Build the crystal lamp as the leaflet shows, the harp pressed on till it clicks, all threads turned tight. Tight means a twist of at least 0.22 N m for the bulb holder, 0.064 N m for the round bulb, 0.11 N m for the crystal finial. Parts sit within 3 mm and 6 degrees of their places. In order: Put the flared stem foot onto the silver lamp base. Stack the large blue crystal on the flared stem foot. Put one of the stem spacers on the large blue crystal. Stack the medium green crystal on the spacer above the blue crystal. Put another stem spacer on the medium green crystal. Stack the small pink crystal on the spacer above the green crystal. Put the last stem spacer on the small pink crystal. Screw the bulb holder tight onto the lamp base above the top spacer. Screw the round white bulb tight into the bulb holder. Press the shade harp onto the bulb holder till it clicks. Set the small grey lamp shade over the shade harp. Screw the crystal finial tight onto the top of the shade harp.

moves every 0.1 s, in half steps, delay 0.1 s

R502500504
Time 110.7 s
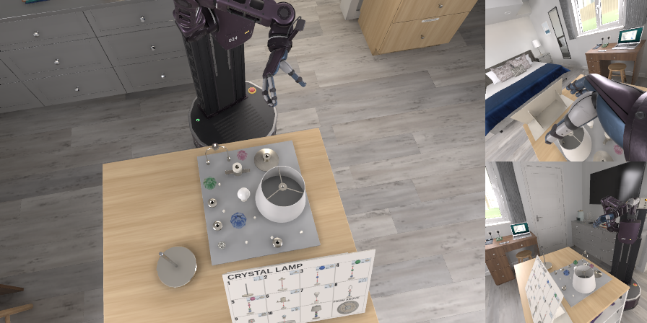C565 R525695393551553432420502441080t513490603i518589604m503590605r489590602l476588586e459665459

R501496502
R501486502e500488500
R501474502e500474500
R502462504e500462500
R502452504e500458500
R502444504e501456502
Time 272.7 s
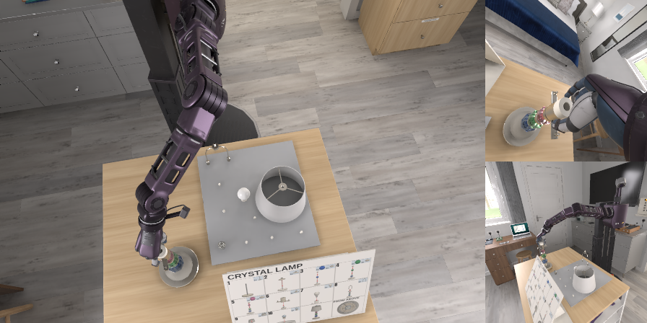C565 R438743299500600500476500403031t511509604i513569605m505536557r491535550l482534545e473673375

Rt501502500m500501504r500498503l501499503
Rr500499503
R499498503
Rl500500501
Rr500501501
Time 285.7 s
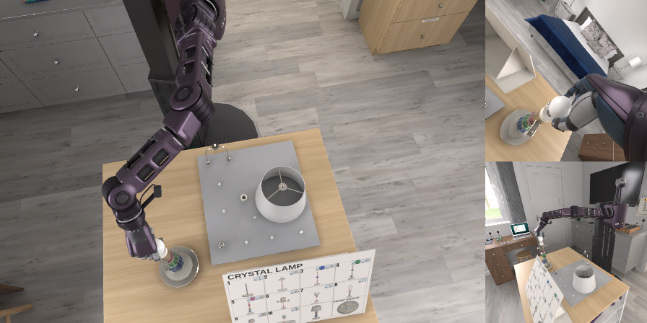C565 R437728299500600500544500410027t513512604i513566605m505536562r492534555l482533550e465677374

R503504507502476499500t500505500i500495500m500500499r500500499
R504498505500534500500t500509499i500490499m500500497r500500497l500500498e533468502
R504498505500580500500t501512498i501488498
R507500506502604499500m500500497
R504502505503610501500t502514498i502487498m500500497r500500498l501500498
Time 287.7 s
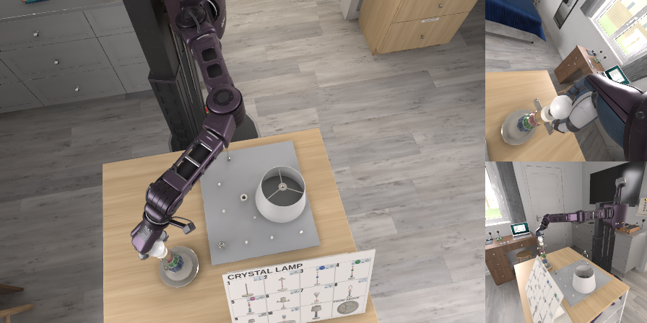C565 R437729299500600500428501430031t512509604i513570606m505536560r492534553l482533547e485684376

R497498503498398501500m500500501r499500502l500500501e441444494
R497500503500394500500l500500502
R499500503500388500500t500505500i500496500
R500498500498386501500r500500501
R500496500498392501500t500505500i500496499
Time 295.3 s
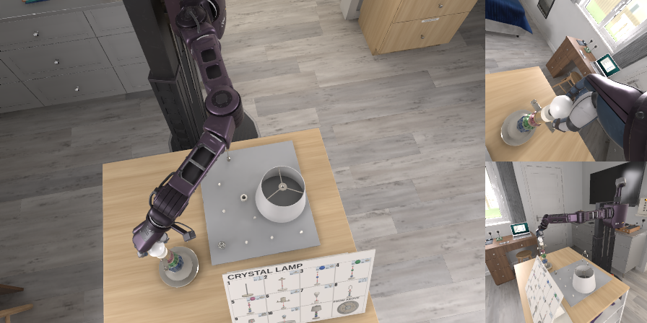C565 R437730299500600500418500443030t511510604i512570605m505536557r492534551l482533546e484685376

R502498504500454500500t501499500m500500504l500500502
R502498504500420500500m500500504r500500502l500500502e488436503
R500498504500404500500r500500502
R497498503500402500500l500500501
R497500503498396501500r500500502l501500501
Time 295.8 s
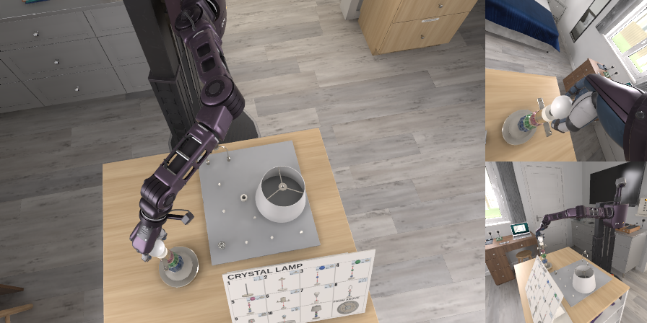C565 R438729299501600500453501412031t512509604i513570605m505536561r492533554l482533549e482674377

R501500502498390501500t500501500i500499500m500500501
R501498502498390501500t500505500i500495500
R500496500498392501500l500500501
R502500504500412500500t500505500i500495500
R506506509502452499500t500501500i500498500
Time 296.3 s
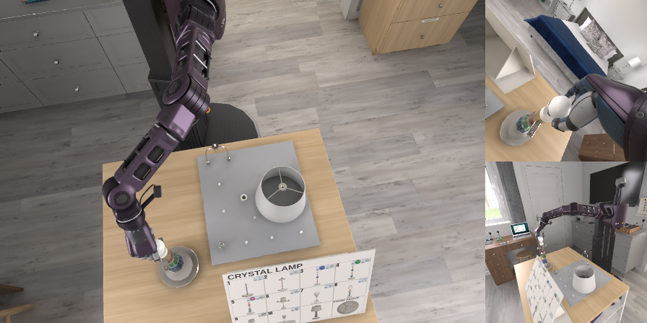C565 R437729299500600500535499406028t512511605i513567605m505536562r492533555l482533550e460673374

R505502507500504500500t501505499i501494499m500500499r500501499l500500499
R502498506500560500500t501510499i502489499m500500497r500500497l500500498e555450508
R504498505501594502500t501512498i501488498l501500498
R505498507503608501500t501513498i501488498m500500497l501500498
R504500505503610501500i501487498m500500497r500500498l501500498
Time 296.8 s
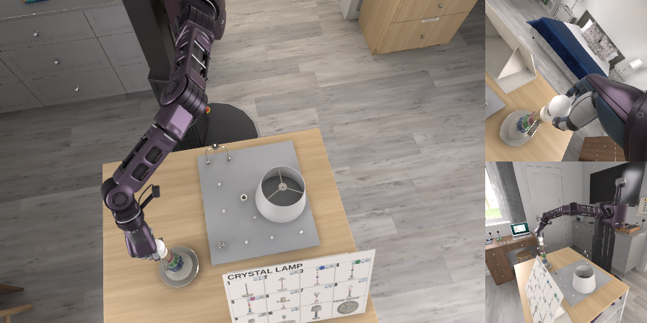C565 R437730299501600499528499404025t512513604i513565605m505536560r492534553l482533549e464670375

R503498503501604502500r500500498
R503498503501600502500m500500497r500500498l500500498
R503498503500598500500
R503498501498598501500t502510499i501488498m500500498r500500498
R501498502499574503500t501505500i500495500m500500501r500500499
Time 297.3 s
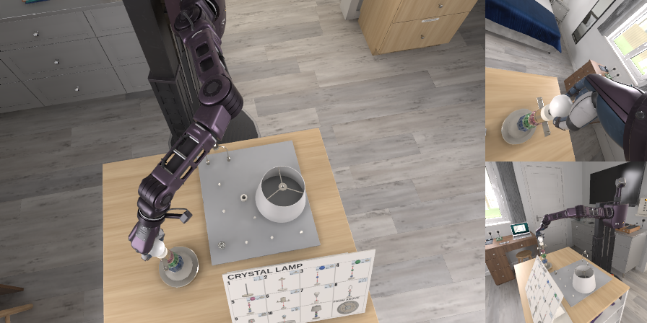C565 R437730300501600501441501420024t512514604i513565605m505536556r492533551l483533546e483677377

R501498502501536502500t501500500i500501500r500500501l500500501
Rt500498500i500503500
Rt500496500i500504500
hold
Rt501498500m500500501
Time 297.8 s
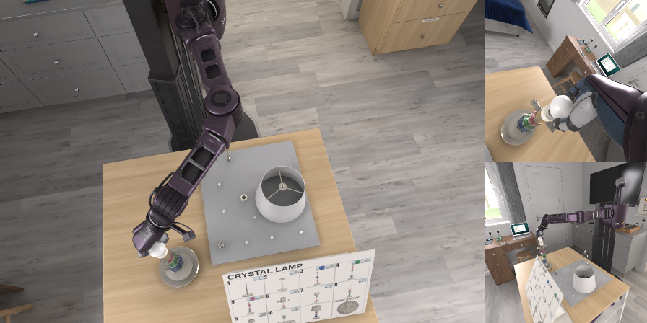C565 R437730299500600500418500443029t511511604i512569605m505536557r492533551l482533547e484685376

Rt501499500m500500503r500500502l500500501
R502498504500472500500m500500504r500500503e504480505
R502498504500434500500l500500501
R502498504498410501500m500500502l500500501e476422503
R499498503498402501500r500500501l500500501
R497500503500400500500m500500501l500500501
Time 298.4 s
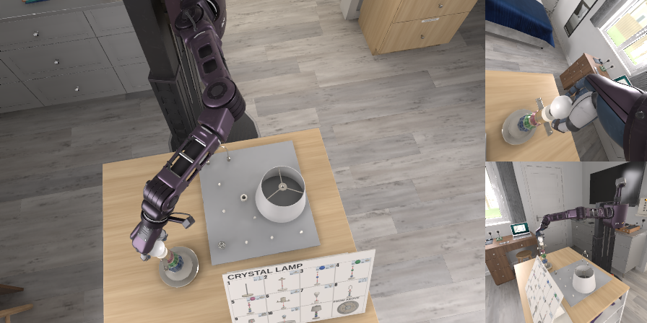C565 R438730299501600501438501421031t512509604i512570606m505536561r492533554l482533548e483675377

R497500503501394502500r499501501l500500501
R501500502498390501500t500505500i500496500l500500502
R501498502498386501500
R501498502498396501500i500495500
R504502505500434500500t500501500i500499500
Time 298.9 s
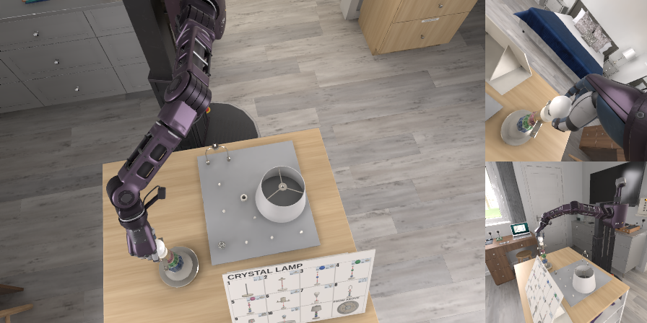C565 R437730299500600500526500403028t512511604i512568606m505536562r491534555l482533550e461671375

R505504507502480499500t501505499i501495499r500500499l501500499
R504498505500538500500t501510499i501490499m500500497r500500497l501500498
R504498505500582500500t501512498i501488498
R507498508501604502500l501500498
R505498507501610502500t501513498i501487498m500500497r500500498l501500498
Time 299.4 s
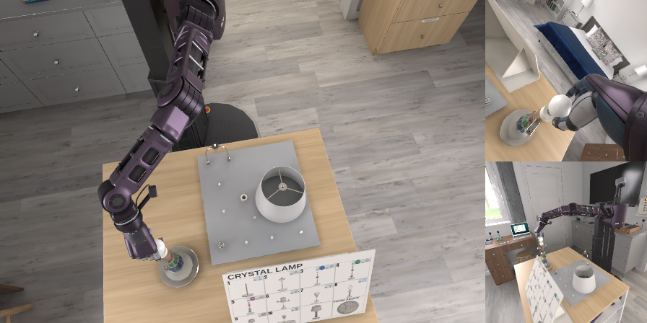C565 R437730299501600500544499410025t513513604i513565605m505536561r491534554l482533549e462671374

R504498505500608500500t503512499r500500498
R503498503500604500500m500500497r500500498l500500498
R503498501500600500500
R503498501501600502500m500500497r500500498l500500498
R503500501501584502500t501507499i501492499m500500499r500500499l500500499
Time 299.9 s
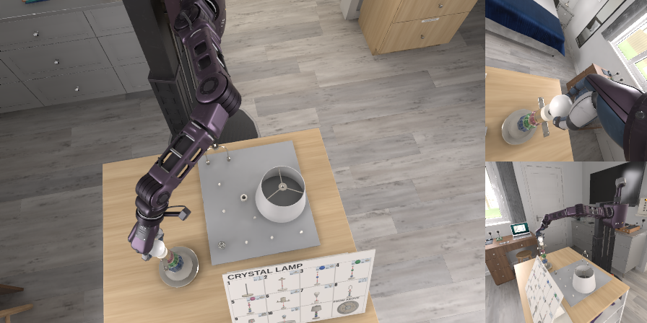C565 R437730300501600500446501416024t512514605i512565605m505536556r491534551l482533546e483675377

R501498502499550503500t500501500i500499500m500500501r500500501l500500501
R501498502t500498500i500502500
Rt501497500i500504500
Rt501497500i500504500
hold
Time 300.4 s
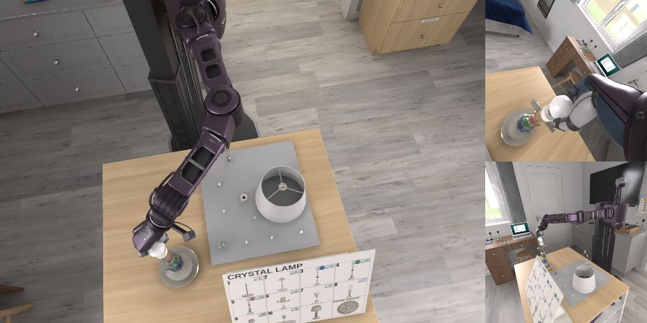C565 R437730299500600500418500443027t511512605i512567605m505536556r492534551l482533546e484684376

Rt500498500m500500502r500500501l501500501
R502498504500486500500i501500500m500500504r500500502
R502498504500450500500t501499500m500500505l500500502
R502498504500418500500r500500502l500500502e487434505
R500498504500404500500r500500502
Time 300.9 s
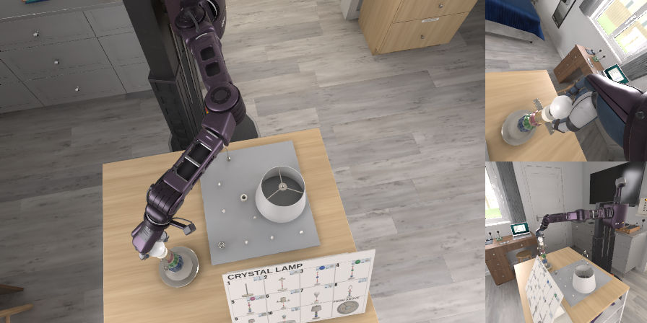C565 R438730299500600500433500426031t512509605i512570605m505536561r492534553l482533548e485682376

R497498503500400500500m500500501l500500502
R497500503498398501500
R501500502498390501500t500502500i500498500r500500501
R501498502498388501500t500505500i500495500
R500498500498390501500
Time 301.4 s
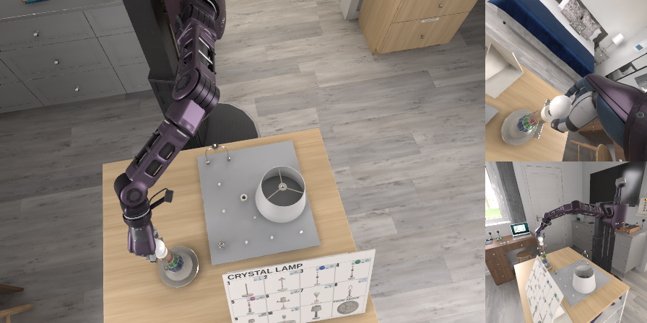C565 R437730299501600500509500400031t513509605i513569605m505536562r492534555l482533550e469668376

R502502504500418500500t500505500i500495500
R506504509503460501500t500502500i500498500
R505500507500516500500t500506499i501493499m500500499r500500499l501500499
R504498505500568500500t500510498i501488498m500500497r500500497l501500498
R505498507500598500500t500511498i501488498
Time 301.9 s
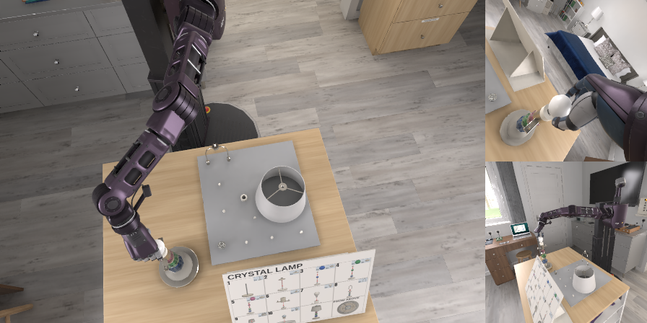C565 R437730299501600499550499413025t513513604i513565605m505536562r492534555l482533550e456676374

R505500507503608501500t501513498i501487498m500500497l501500498
R504500505503608501500t503512499m500500497r500500498l501500498
R503500503501606502500r500500498
R503498503501600502500m500500497r500500498l500500498
R503500501501600502500
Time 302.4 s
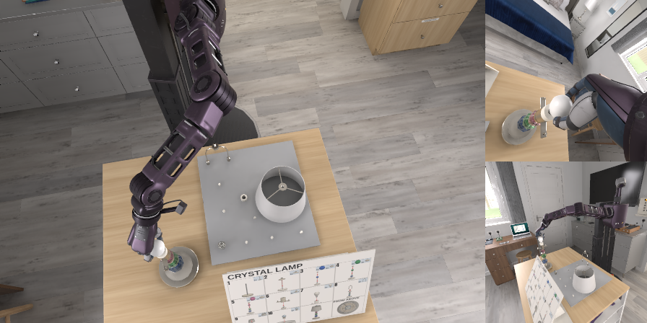C565 R437730300501600500460501408024t512514604i512565605m505536557r492533552l483533547e479671377

R503500501501594502500t501509499i501489499r500500498
R501500502499566503500t501503500i501496500m500500501r500501500
Rt500499500i500501500r500500501l500500501
R501500502500506500500t500497500i500503500
Rt501496500i500505500
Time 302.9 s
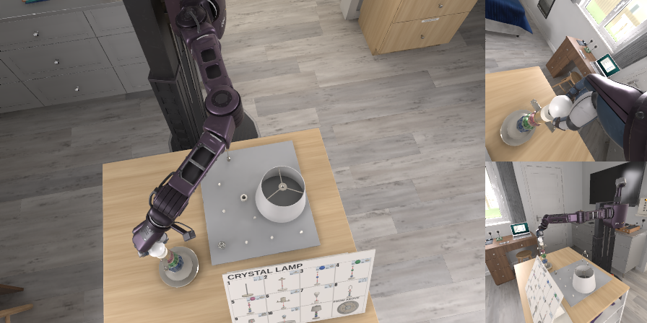C565 R437730300500600500418500443025t512513605i512566605m505536556r492534551l482533546e484685376

hold
Ri500501500m500500501r500500501
R500496504500496500500m500500503r500500502l500500501
R502496504500466500500m500500504r500500503
R502498504500428500500m500500504l500500502e496442506
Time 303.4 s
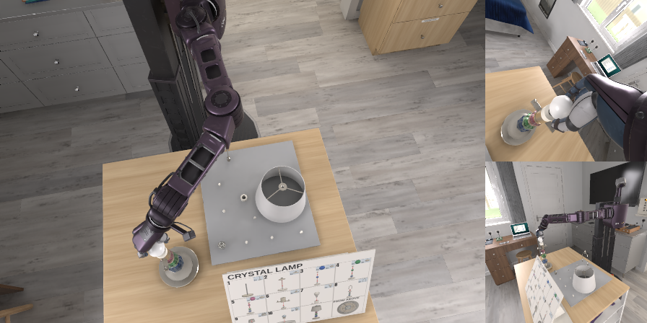C565 R437730299500600500420501440031t512509605i512570605m505536558r492533553l482533547e484685376

R502498504498408501500
R500498504498402501500m500500502r500501501
R497500503500398500500l500500501
R498500501500394500500l500500501
R500500500498388501500t500504500i500495500
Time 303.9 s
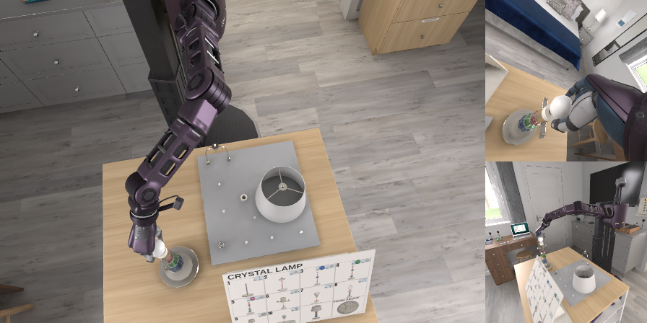C565 R438730299501600501481501402031t512509605i512569605m505536562r492534555l482533549e475669376

R501498502498390501500
R502498504498404501500t500505500i501495500
R503502507500440500500t500502500i501498500
R503504507500488500500t500506499i501494499m500500499r500500499
R502498506500544500500t500510498i501489498m500500497r500500497l501500498e539462506
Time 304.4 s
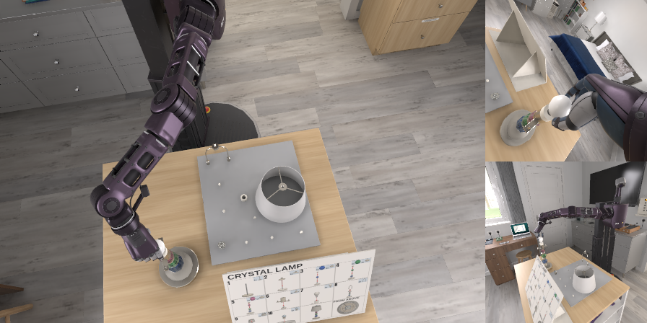C565 R437730299501600500560499420026t513512605i512566605m505536562r492534555l482533550e454678373

R504498505501586502500t501511498i501488498
R507500506503604501500t501512498i501487498m500500497
R504500505503610501500m500500497r500500498l500500498
R503500503501606502500r499500498
R503498503501600502500m500500497r499500498l500500498
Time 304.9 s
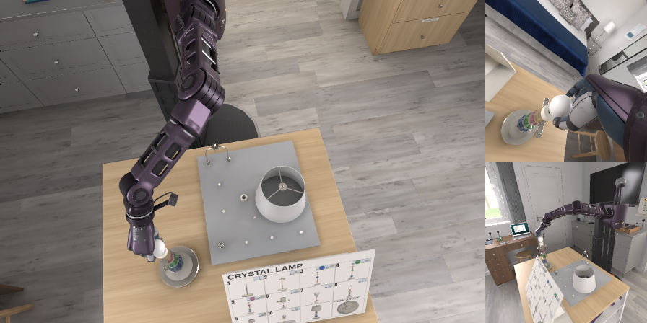C565 R437730299501600500495500400024t512514604i512565605m505536558r492534552l483533547e472669376

R503498503500600500500r500500498l501501498
R503500503500600500500
R502500504499582503500t502506499i501493499r500500499l500500499
R501498502499546503500t500501500i500499500m500500501r500500501l500499501
R503498501500516500500t500498500i500502500
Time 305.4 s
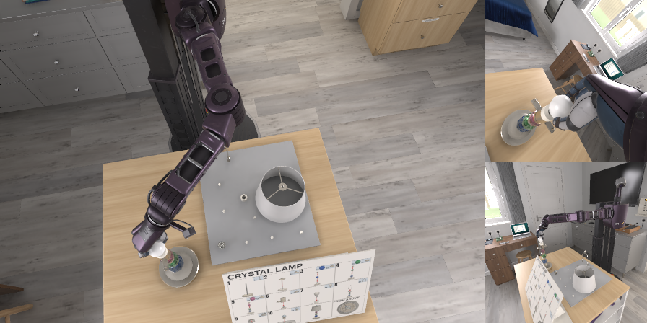C565 R437730300500600500422500438024t512514604i512565605m505536555r492534550l483534545e484683376

Rt500496500i500504500l500500501
hold
hold
Rm500500503r500500502l500500501
R500498504500482500500m500500504l500500503e497480499
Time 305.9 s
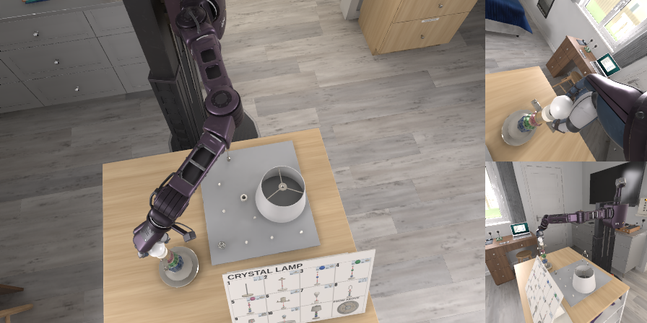C565 R438730299500600500418500443030t512509604i512569605m505536557r492534551l482533546e484685376

R499498503500444500500t501500500m500500504
R502498504500414500500m500500503r500500502l501499502
R500498504498404501500l500500501
R498498505499402503500r500500502l500500501
R497500503501396502500
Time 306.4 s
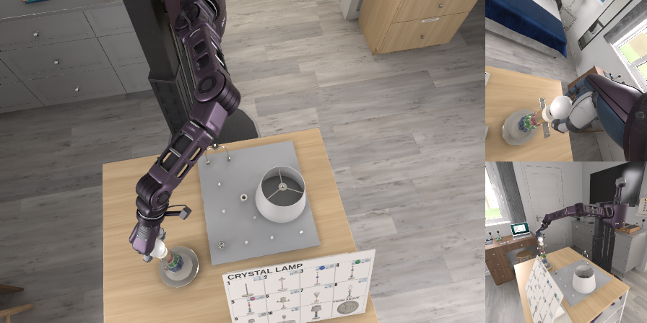C565 R438730299501600500464500407031t512509604i512569605m505536562r492534554l482533549e480672377

R501500502500390500500t500504500i500496500m500500501r500500502
R500500500498388501500t500506500i500495500
R498498501498392501500i500495500
R502500506500422500500t500501500i500499500
R507504508502464499500t500505500i501496500m500500499r500500499
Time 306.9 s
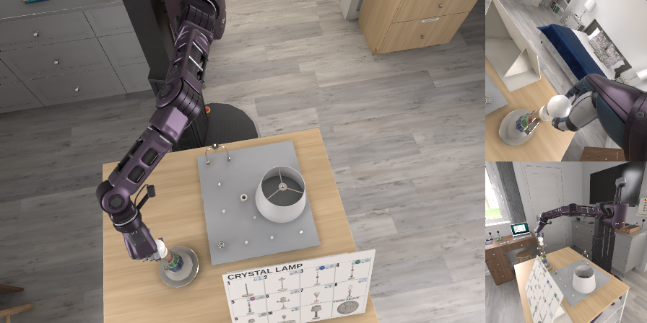C565 R437730299500600500554500416025t513512604i512565605m505536563r492534556l482533550e458674374

R504500505500524500500t500509499i501491499m500500497r500500497l500500498
R504498505500574500500t501512498i502488498l501500498
R507500506501602502500m500500497
R505502507503612501500t501513498i501487498m500500497r500500498l501501498
R504500505503608501500t503512499r500500498
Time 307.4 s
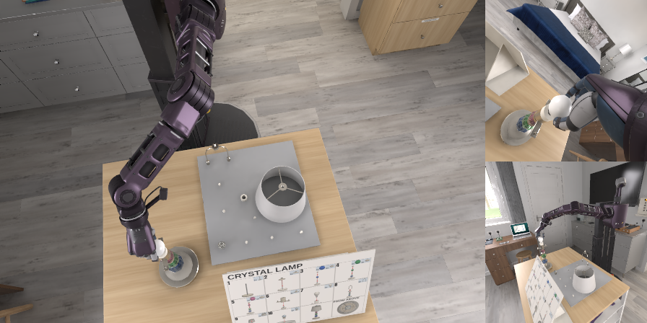C565 R437730299500600500511500401024t511514604i513565605m505536559r492534553l483533548e466670375

R503500503501604502500i501487498m500500497r500500498l500500498
R503500501501600502500r500500498l500500498
R503500501500598500500
R503500501498590501500t502508499i501491499m500500499
R501500502499558503500t501502500i501497500m500500501r500500501l500500501
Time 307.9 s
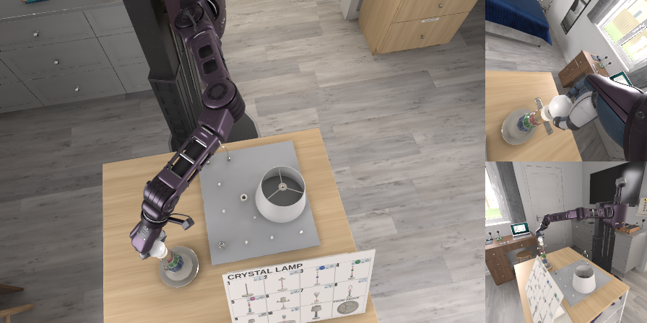C565 R437730300501600500429501430024t512514604i512565605m505536556r492534550l482534545e484679377

Rt500499500i500502500
Rt500497500i500504500
Rt501496500i500504500
Ri500503500
Rm500500501r500500501l500500501
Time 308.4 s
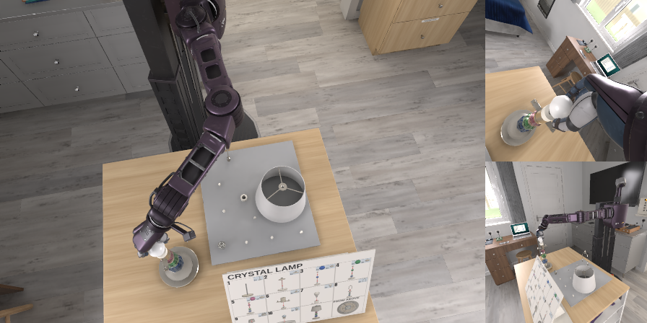C565 R437730299500600500418500443030t512510605i512569605m505536557r492534551l482534546e484685376

R502498504500492500500m500500503r500500502
R502498504500458500500m500500504r500500503l500500501e498464501
R503498501500422500500m500500504l500500501
R502498504500406500500l500500501
R498498505500402500500r499500502l500499503
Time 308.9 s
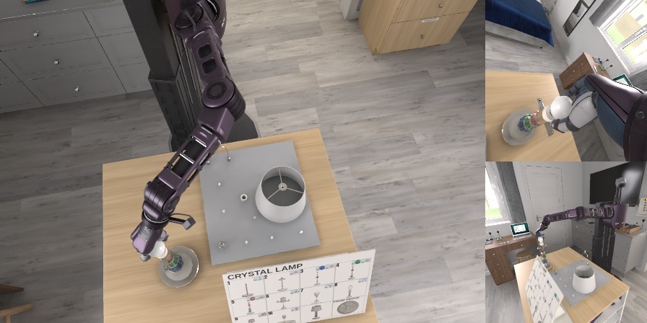C565 R438730299501600500437501422031t512509605i512570605m505536560r492534554l482534547e484677377

R497500503500398500500
R499500503498392501500i501500500m500500501l500500501
R501500502498390501500t500505500i501495500l500500501
R500498500498390501500
R502500504500410500500t500505500i500495500
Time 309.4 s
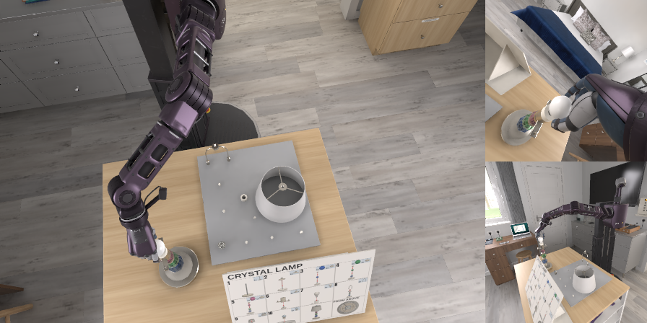C565 R437730299500600500524500403030t512509605i513569605m505536562r491533556l482533550e465669375

R505504507500450500500t500501500i500499500
R505500507500506500500t500504500i500496500m500500499r500500499l501500499
R504498505500562500500t501509499i501491499m500500498r500500497l501500498
R505498507501596502500t501512498i501488498m500500497
R505500507503610501500m500500497l501500498
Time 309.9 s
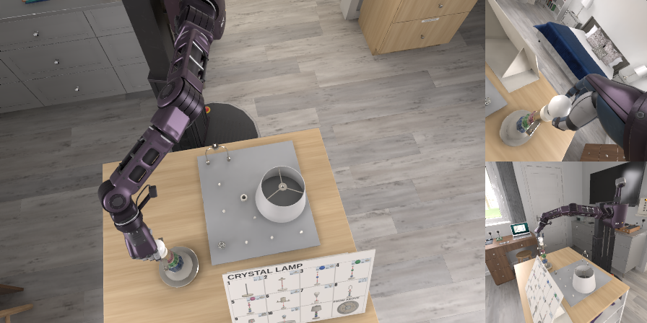C565 R437730299501600500535499406025t512513605i513564605m505536561r491533554l482533549e459673374

R504500505503608501500t502513498i501487498m500500497r500500498l501500498
R503500503500604500500m500500497r500500498
R503500503500600500500r500500498l500500498
R503498501501598502500m500500497r500500498l500500498
R503500501501596502500t502510499i502488499
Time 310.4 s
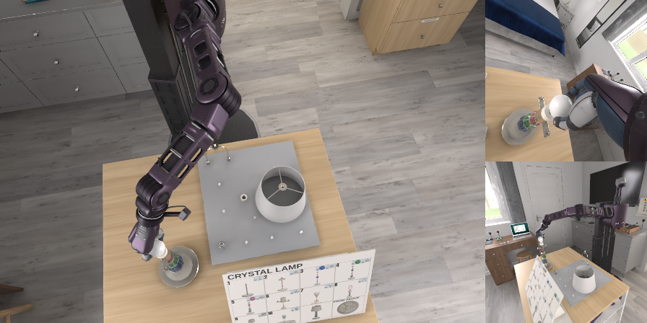C565 R437730300501600500446501416024t512514604i512565605m505536557r492533551l482533546e481674377

R501500502499568503500t501504500i501495500m500500499r500501500l501500500
R501498502499532503500t500499500i500501500m500500502r500500501l500500501
R501498502500508500500t500498500i499503500
Rt501496500i500505500l500500501
Rt501497500
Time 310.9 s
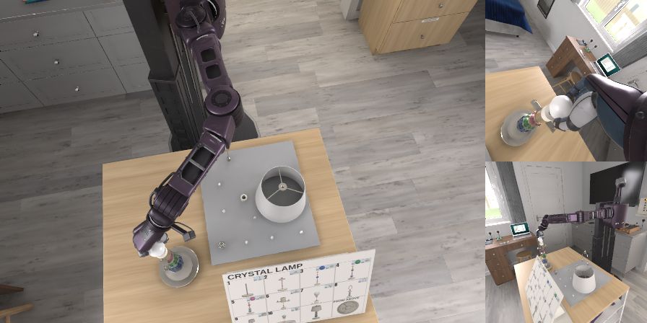C565 R437730299500600500418500443027t511512604i512567605m505536557r492533552l482533546e484685376

Ri500502500
R502498504500498500500m500500502r500500502l500500501
R502498504500468500500t501499500m500500504
R501498502500430500500l500500502e493444505
R502498504500410500500i501500500m500500503r500500502
R500500504500404500500
